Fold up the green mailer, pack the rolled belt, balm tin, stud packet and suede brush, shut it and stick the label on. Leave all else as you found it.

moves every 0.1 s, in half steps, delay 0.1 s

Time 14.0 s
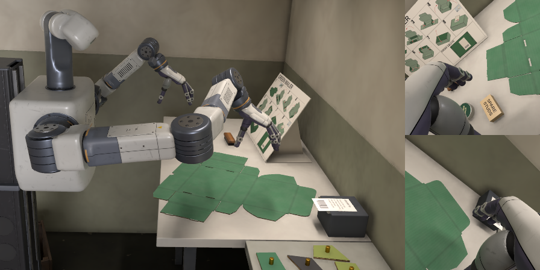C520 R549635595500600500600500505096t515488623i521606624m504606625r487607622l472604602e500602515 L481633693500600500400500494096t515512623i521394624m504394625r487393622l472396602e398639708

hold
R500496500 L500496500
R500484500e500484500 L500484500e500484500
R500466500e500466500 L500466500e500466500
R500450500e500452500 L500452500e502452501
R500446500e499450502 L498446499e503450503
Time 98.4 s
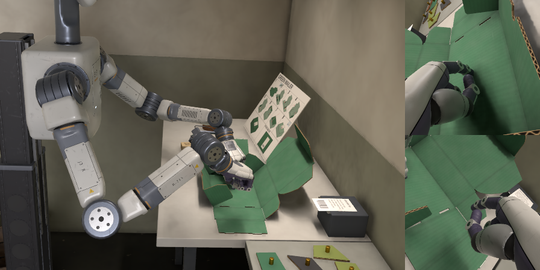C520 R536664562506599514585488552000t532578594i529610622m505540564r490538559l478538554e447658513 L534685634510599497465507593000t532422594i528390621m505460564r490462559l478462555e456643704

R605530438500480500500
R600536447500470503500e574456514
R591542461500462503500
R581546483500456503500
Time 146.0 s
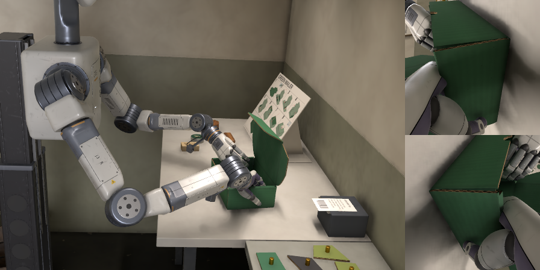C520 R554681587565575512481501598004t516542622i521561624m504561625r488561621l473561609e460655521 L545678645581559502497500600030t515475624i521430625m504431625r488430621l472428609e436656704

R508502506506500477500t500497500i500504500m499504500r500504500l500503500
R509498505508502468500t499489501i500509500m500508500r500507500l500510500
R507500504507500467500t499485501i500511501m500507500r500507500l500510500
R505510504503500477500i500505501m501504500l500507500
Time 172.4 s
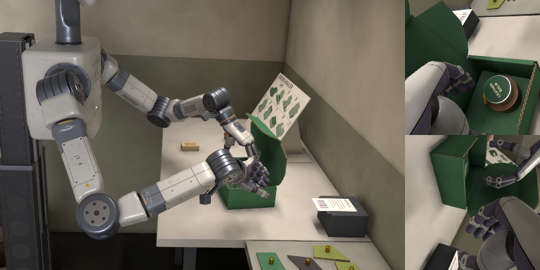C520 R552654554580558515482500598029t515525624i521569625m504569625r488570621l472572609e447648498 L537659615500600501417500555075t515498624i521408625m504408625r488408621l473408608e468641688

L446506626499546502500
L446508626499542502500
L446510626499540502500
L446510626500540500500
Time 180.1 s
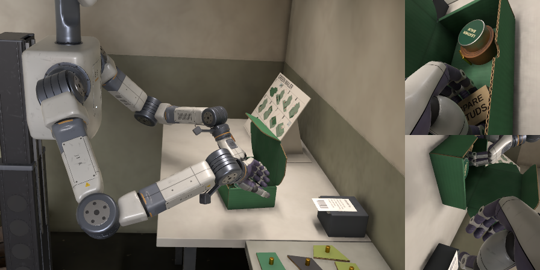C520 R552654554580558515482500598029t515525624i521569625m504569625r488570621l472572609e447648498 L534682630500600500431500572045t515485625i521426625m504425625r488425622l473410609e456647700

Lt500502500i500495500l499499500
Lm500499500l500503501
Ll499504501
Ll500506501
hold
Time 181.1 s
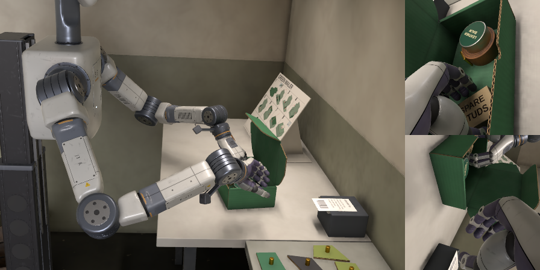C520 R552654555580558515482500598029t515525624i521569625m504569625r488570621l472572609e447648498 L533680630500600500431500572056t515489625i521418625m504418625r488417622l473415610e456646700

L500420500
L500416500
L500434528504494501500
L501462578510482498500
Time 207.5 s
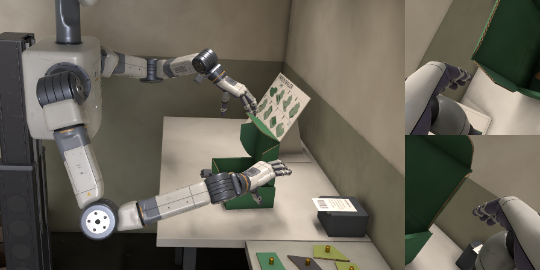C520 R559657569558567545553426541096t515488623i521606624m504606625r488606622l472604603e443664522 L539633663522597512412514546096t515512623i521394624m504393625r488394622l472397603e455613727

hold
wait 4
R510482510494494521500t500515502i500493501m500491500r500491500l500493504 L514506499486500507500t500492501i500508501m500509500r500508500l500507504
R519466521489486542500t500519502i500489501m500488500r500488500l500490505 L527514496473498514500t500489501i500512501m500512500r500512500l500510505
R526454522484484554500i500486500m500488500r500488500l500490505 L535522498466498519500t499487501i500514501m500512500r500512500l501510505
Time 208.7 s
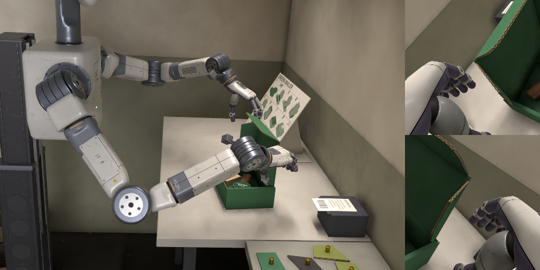C520 R563649575519589541571459557063t515510624i521587625m504589625r488589622l472586609e466649520 L546637661507599486409512541067t515495624i521413625m504412625r488412622l473414609e457615725

R524460522484484551500t500503500i500495500m500494500r500495500l500497500 L532522495466498516500t500496500i500502500m500501500r500506500l500502500
R513474516489490532500t500502500i500496500m500495500r500495500l500498500 L523514498478498511500t501484498i500508499m500504499r500505500l500502500
Rm500499500r500497500 L508504499t500497500i500503500m500504500r500503500
R498498499t501515497i500490499m500495499 Lt500498500m500505500l500503500
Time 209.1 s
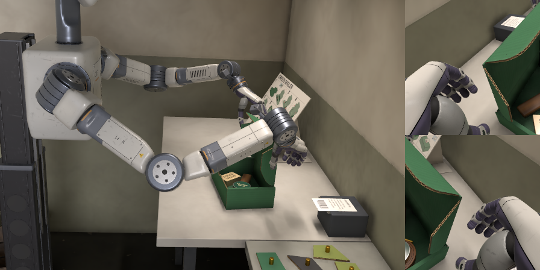C520 R566642579485593532574489567046t515517625i521577625m504578625r488579622l472580610e484630527 L552641659496593465408511537048t515484624i521422625m504419625r488422622l472420610e460619721

Rt500506499i500497500m500498500 Lt500501500m500500501
Rt501518496i500491498m500494499 L500500500500500500500t500501500m500501500
Rt499492501i500505500m500500501
Lm500502500
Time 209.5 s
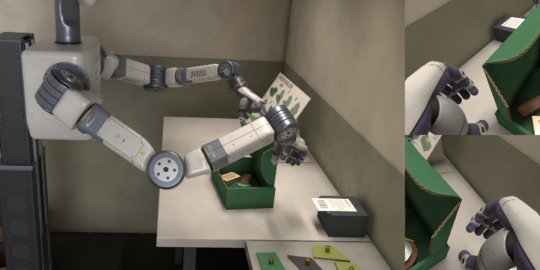C520 R566641579484593532574490567030t516528623i521570625m504574625r488576622l472578610e484630527 L552641659497593465408511537041t515480624i521425625m504423625r488424622l472422610e460619721

hold
Ri500502501m500501500
hold
hold
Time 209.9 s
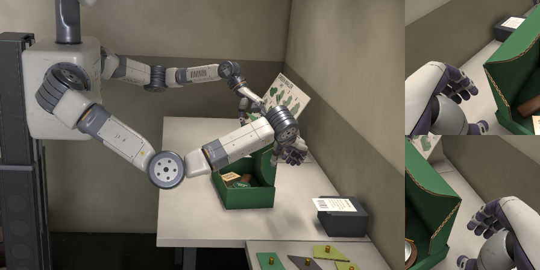C520 R566641579485593532574490567041t515519624i521575625m504575626r488576622l472578610e484630527 L552641659496593464408511537040t515481624i521425625m504425625r488424622l472422610e460619721

R502500520 L508502484
R500500538 L515500466
R498500547 L515500456
R496500543 L510500459
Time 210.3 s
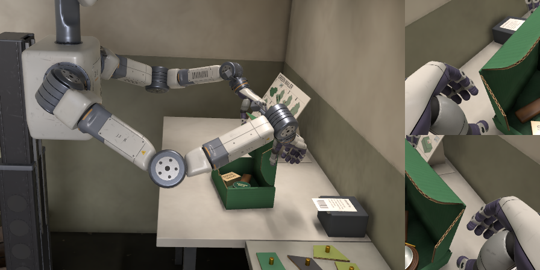C520 R566641584484593532574490567041t515519624i521575626m504575625r488576622l472578610e485630529 L554641655496593464408511537040t515481624i521425625m504425625r488424622l472422610e462619719

R492500538 L503500461
R488500537 L501498464
R486500533 L499500466
R486500527 L497502469500500497500
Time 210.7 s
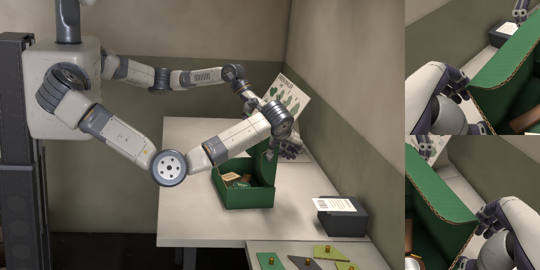C520 R564641591485593532574490567042t514518624i521575626m504575625r488576622l472578610e485631532 L555641647496593464408510537041t515482624i521425625m504425625r488424622l472422610e465620715

R480504515502500491500 L486504476502500488500
R472506503504500480500t501501501 L475506487504500480500
R465508495504500473500t502501501 L467508493506500474500
R464508494506500471500 L464508494504500473500
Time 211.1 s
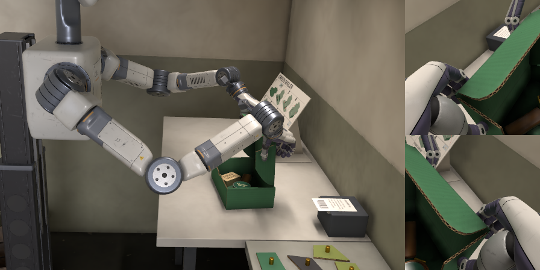C520 R560642594493594533573482566042t514518624i521575626m504575625r488576622l472578610e482636531 L552642643505594466409518537042t514482624i521425626m504425625r488424622l472422610e464622715

R465512495507498472500 L465512492504500473500t501499501
R468514495506498474500 L467514493504500473500
R468518495506500474500 L468516495504500473500e458518523
R468520495504500473500 L468518495504500473500t502499500
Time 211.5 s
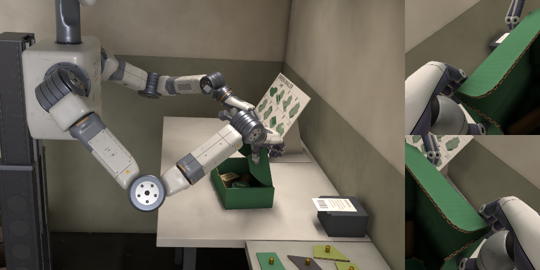C520 R554644593511592537567466566042t515519625i521575626m504575625r488576622l472578610e472646526 L546644642523592469414534538042t514482625i521425626m504425625r488424622l472422610e455626721

R468522495504500473500 L469522493504500473500
R470522496504500473500t502501499i500498499 L471522494504500473500
R473524496506500474500 L474524494504500473500
R474526497506500474500 L475526495506500474500
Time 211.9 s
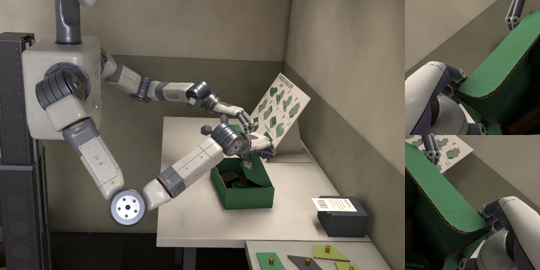C520 R549648592529587540559451564042t515519625i521576625m504575625r488576622l472578610e460654522 L540647641541587472422549540041t515481625i521424626m504425625r488424622l472422610e446631723

R475528495506500474500 L477528497506500474500
R477528497504500473500i500498500 L478528495504500473500
R480530496504500473500 L480530496504500473500t502499499
R481530498505498475500 L483530496505500475500i500502499
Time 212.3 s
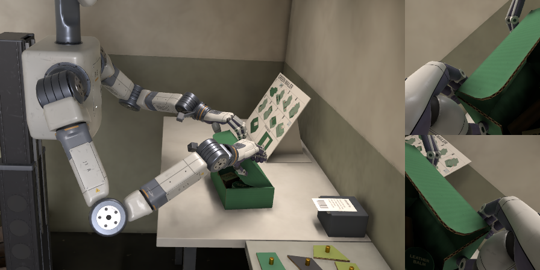C520 R544652591545579543549439562042t515519624i521576625m504575625r488576622l472578610e448660519 L536652640557578475433562542041t515481625i521424626m504425625r488424622l472422610e437640722

R488522498503498484500i500497500 L488522498503500484500
Lt501500500
hold
R502504501t500501501
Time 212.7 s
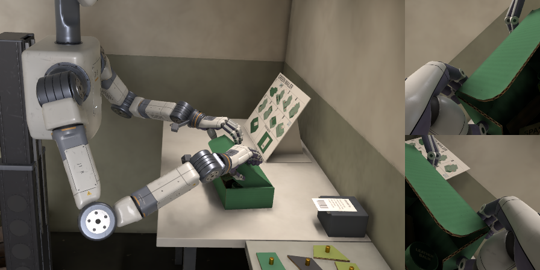C520 R543655591552573544542433561042t516518624i521575625m504575625r488576622l472578610e441662517 L534655640564573476440567543041t515481624i521425625m504425625r488424622l472422610e430646720

hold
Li500502500
R500500497t500496500i501503501m500505500r500504500l500504500 Li500501501
R495490481500502500500i501504501
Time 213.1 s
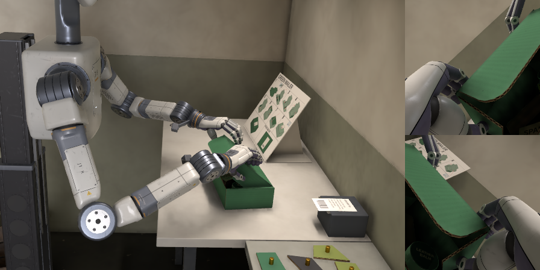C520 R543655591552573544542433561042t515518625i521575625m504575625r488576622l472578610e442662517 L534655640564573476439567543042t515482624i521425625m504425625r488424622l472422610e430646719

R488478464497504503500t500495500m500504500
R481464464495516516500i500502500
R480458474489530530500t500499500 Lt500499501i500502500
R483456483486540540500e529510550
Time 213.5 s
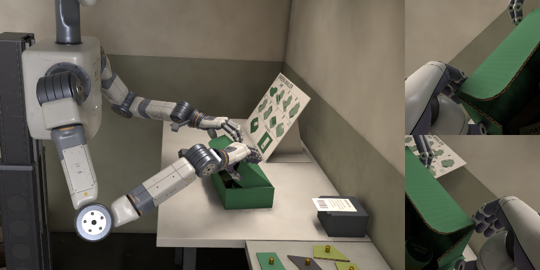C520 R540651585549578539551438560051t515513625i522579626m504580626r488580622l472582610e440662514 L534655640564573476439567543042t515482624i521425626m504425625r488424622l472422610e430646720

R485458487484542541500e551502555
R483460486484542541500e566490552 Li500502499
R483462489484542541500
R484464507483540540500 Lt501499499i500503499
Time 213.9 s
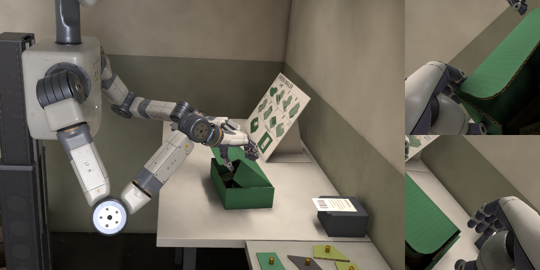C520 R535643581533593518581462546051t515514625i522579626m504580626r488580622l472582610e448662524 L534655640564573476439567543042t515481625i521424626m504425625r488424622l472422610e430646720

R483470533484534536500
R483484561490520525500e569462546
R485496581e553462520
R489504589498500506500e545466514
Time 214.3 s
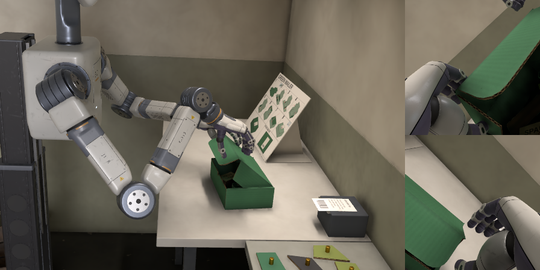C520 R531639588515599505594484530051t515514625i521579626m504580626r488580622l472582610e464656535 L534655640564573476439567543042t515481624i521425625m504425625r488424622l472422610e430646719

R489506592498500506500e546462517 Li500503500
R490506595e548458521
R488506594499500504500e546456522
R489512586499498504500e542458524 Lt501498500i500503500
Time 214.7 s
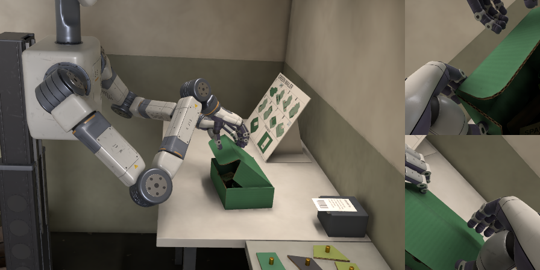C520 R529640607512599504595488530051t515514625i521579626m504580626r488580622l472582610e473648538 L534655640564573476439567543042t515481624i521425625m504425625r488424622l472422610e430646719

R489518574498498506500e538460520
R492528548e524472502
R493536518e510486482
R493536499504500495500e491504470 Li500504499
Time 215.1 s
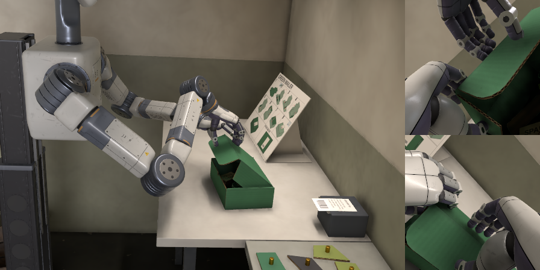C520 R527644620509600502595491531051t515514625i521579626m504580626r488580622l472582610e481640541 L534655640564573476439567543041t515481624i521424626m504425625r488424622l472422610e430646719

R488528496506500489500 L499498502
R490518497503500490500 L492486519
R496510499t500501499i499499499 L489476535503502500500i500498500
L515478525515512507500i500497501e534434543
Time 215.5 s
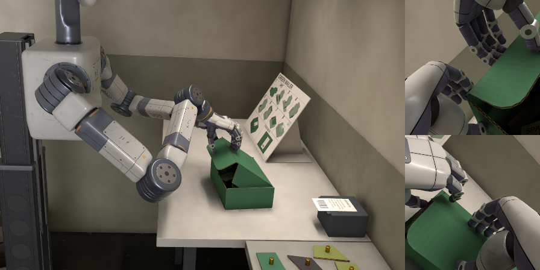C520 R526649619515599505594485531052t515513625i522580626m504580626r488580622l472582610e479642537 L533654643564573476439567543039t515480624i521428625m504425625r488424622l472422610e429645721

L549486506527524514500t500501500e588410531
R501502498502500501500i500498500 L576488490536530519500t499501500e618404511
Rm500499500 L583486480541534523500e623418482
Rt500500501 L581484468542538524500e625432455
